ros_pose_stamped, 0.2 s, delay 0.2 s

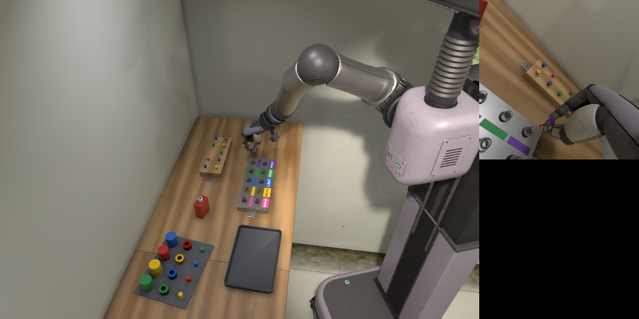R 428 -336 84, 5 -2 -100, 86 -50 5, 2, tips 13 29 105, 13 48 106, 6 38 54, -8 35 49. Base. Camera 611 619 889, -11 -74 -66, -98 20 -6
pose: {position: {x: 0.4282, y: -0.3364, z: 0.0837}, orientation: {x: 0.866, y: 0.499, z: 0.014, w: 0.022}}
gripper: {position: 0.0016}
thumb: {thumb_x: 0.0127, thumb_y: 0.0288, thumb_z: 0.1047}
index: {index_x: 0.0132, index_y: 0.0481, index_z: 0.1061}
middle: {middle_x: 0.0055, middle_y: 0.0379, middle_z: 0.0538}
ring: {ring_x: -0.0083, ring_y: 0.0348, ring_z: 0.0487}
base: {forward: 0.0000, left: 0.0000, turn_left: 0.000}

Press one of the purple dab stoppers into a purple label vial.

pose: {position: {x: 0.4227, y: -0.3328, z: 0.0800}, orientation: {x: 0.866, y: 0.500, z: 0.012, w: 0.019}}
gripper: {position: 0.0000}
thumb: {thumb_x: 0.0138, thumb_y: 0.0382, thumb_z: 0.1016}
index: {index_x: 0.0144, index_y: 0.0391, index_z: 0.1032}
middle: {middle_x: 0.0055, middle_y: 0.0378, middle_z: 0.0536}
ring: {ring_x: -0.0083, ring_y: 0.0348, ring_z: 0.0486}
